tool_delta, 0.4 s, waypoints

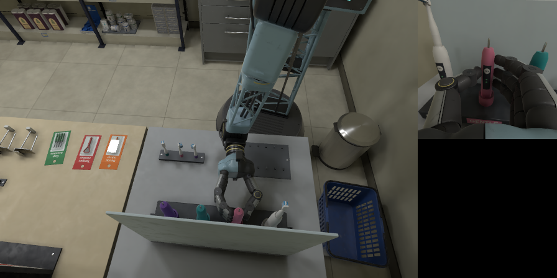R 59 679 170, -3 -2 -100, -100 1 3, 20, tips 0 -22 175, 30 21 178, 0 21 178, -30 22 178. Camera 803, -3 85 52, 100 3 0

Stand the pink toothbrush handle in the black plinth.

R498500498500499499502t500499500i500501500m500501500r500501500
